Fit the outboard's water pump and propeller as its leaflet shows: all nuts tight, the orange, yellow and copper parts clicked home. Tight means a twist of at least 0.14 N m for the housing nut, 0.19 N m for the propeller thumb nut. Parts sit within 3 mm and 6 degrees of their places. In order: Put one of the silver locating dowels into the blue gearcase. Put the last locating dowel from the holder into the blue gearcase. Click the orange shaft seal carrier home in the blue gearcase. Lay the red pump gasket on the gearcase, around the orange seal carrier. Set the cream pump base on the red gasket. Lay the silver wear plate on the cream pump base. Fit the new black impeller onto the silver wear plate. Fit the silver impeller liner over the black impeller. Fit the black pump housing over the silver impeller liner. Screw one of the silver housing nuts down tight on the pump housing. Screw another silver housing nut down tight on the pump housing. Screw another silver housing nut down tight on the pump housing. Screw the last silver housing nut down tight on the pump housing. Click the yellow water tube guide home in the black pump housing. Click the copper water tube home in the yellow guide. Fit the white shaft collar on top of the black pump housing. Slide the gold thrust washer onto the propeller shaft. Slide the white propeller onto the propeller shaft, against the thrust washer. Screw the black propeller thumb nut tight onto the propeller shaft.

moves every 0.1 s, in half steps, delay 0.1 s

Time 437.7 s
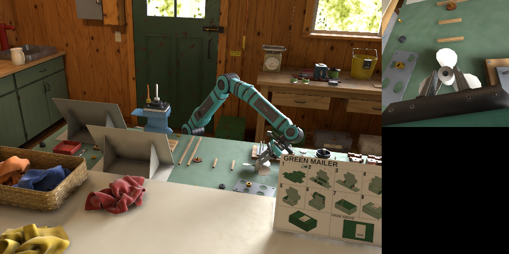C523 R599720648432573503505500600039

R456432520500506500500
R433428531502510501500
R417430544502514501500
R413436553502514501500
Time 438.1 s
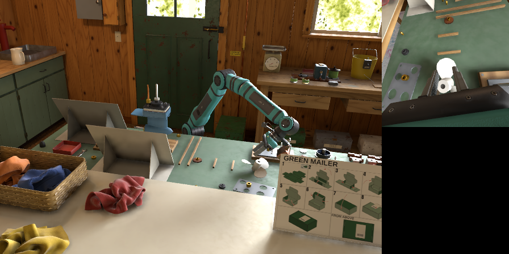C523 R588707653432573507510499599031

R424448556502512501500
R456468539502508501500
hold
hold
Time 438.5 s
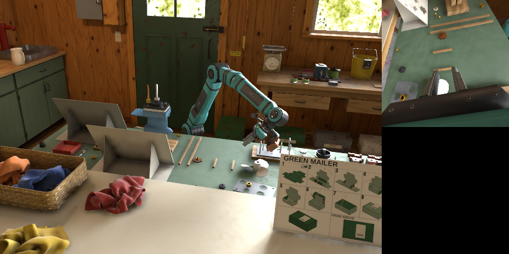C523 R578701660432573512516498599031

hold
hold
R503500499500500500525
R512506492500498500500
R525516483498496499500
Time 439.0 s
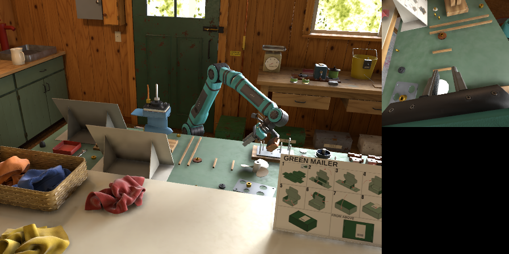C523 R579701659432572512516498599048

R538522473498494499500
R546530466498492499500
R553534460498490499500
R550532463498492499500
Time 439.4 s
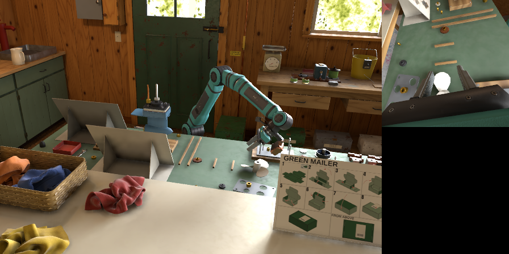C523 R586706654432573509512499599056

R545526468498492499500
R536520474498494499500
R526516481498494499500
R517510488
